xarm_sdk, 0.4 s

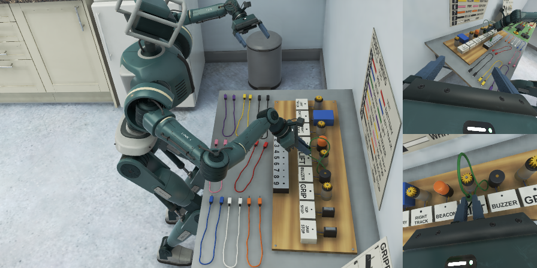R 588 -169 86, 67 0 -74, -1 -100 0, 12. L 391 377 224, 53 -76 -39, -82 -57 1, 110. Base. Camera 474 -1379 1293, -16 72 -67, 99 12 -11
right.set_servo_cartesian([587.9, -169.1, 85.8, -179.8, -41.9, -0.5])
right.set_gripper_position(93)
left.set_servo_cartesian([391.0, 376.9, 224.4, 179.2, -67.0, -54.4])
left.set_gripper_position(850)
base.move(0.0, 0.0, 0.0)

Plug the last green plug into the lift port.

right.set_servo_cartesian([587.5, -169.9, 79.8, -179.7, -41.8, -0.7])
right.set_gripper_position(0)
left.set_servo_cartesian([390.9, 376.8, 224.5, 179.2, -67.0, -54.4])
